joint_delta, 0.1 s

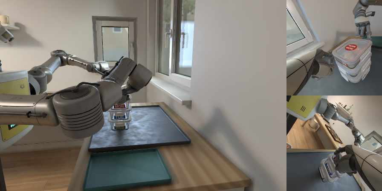R joints 84 36 -57 94 128 -67 -61, 552 97 152, -1 31 -95, -62 74 25, 0, tips 27 85 102, 30 121 130, 5 44 70, -11 40 63. L joints 77 111 -76 135 103 -32 25, 508 352 153, 1 -31 -95, -93 34 -12, 0, tips 27 -85 102, 32 -120 130, 6 -43 70, -11 -40 63. Torso joints 563. Base. Camera 578 -747 402, 9 97 -22, 100 -9 0

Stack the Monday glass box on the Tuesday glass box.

R498506497511495511511500t500501500i494501499m500500499r500500500 L500497499494515500475500t500500500i507502499m501500499r500500500 B500500500
